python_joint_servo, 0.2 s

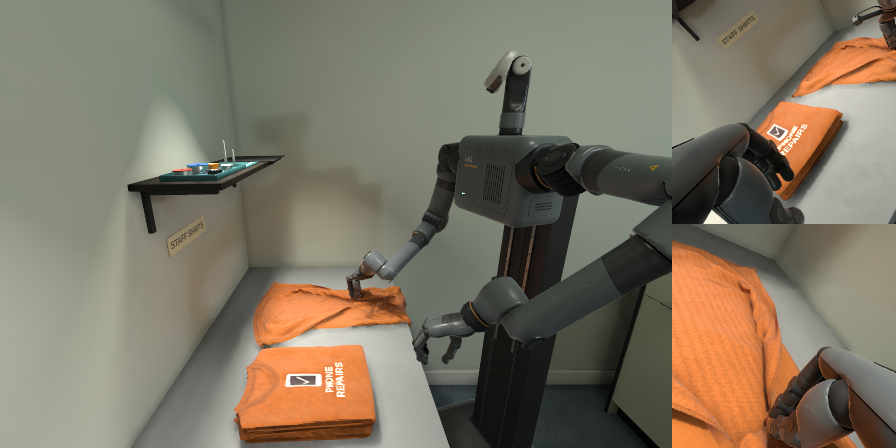R joints -6 24 -31 87 -18 -80 111, 424 -329 39, 1 1 -100, 27 -96 -1, 0, tips 16 38 124, 24 51 125, 6 50 125, -13 49 121. L joints 40 92 -89 113 -68 -1 141, 420 252 203, 7 -6 -100, -80 59 -9, 28, tips 17 -24 124, 26 -69 125, 6 -69 125, -15 -69 121. Torso joints 871. Base. Camera 808 785 722, -26 -92 -29, -96 27 -2
right.servo_j([-0.109, 0.421, -0.541, 1.522, -0.320, -1.391, 1.945])
right.gripper.move(0.000)
right.move_thumb(0.016, 0.038, 0.124)
right.move_index(0.024, 0.051, 0.125)
right.move_middle(0.006, 0.050, 0.125)
right.move_ring(-0.013, 0.049, 0.121)
left.servo_j([0.702, 1.613, -1.560, 1.967, -1.193, -0.020, 2.465])
left.gripper.move(0.028)
left.move_thumb(0.017, -0.024, 0.124)
left.move_index(0.026, -0.069, 0.125)
left.move_middle(0.006, -0.069, 0.125)
left.move_ring(-0.015, -0.069, 0.121)
torso.move(0.871)
base.move(0.000, 0.000, 0.000)

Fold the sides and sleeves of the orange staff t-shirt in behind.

right.gripper.move(0.016)
right.move_thumb(0.016, 0.026, 0.124)
right.move_index(0.025, 0.063, 0.125)
right.move_middle(0.006, 0.070, 0.127)
right.move_ring(-0.014, 0.065, 0.121)
left.servo_j([0.701, 1.613, -1.560, 1.967, -1.193, -0.019, 2.465])
left.move_thumb(0.016, -0.024, 0.123)
left.move_index(0.025, -0.069, 0.124)
left.move_ring(-0.014, -0.069, 0.121)
